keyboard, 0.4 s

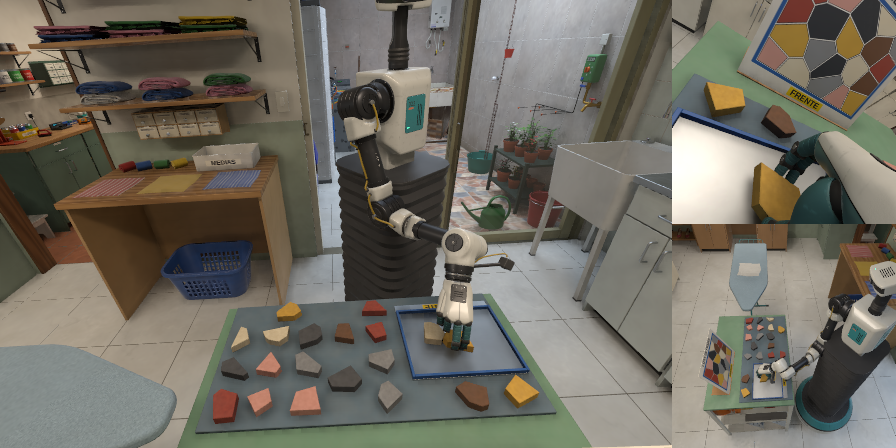R 259 621 513, 0 100 0, -30 0 -95, 42, tips 15 17 125, 24 74 126, 6 74 126, -10 43 56, -22 42 51. Base. Camera 674, -3 49 87, 100 6 0

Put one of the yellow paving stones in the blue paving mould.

> a1 f11 x15 thumb -1 -2 0
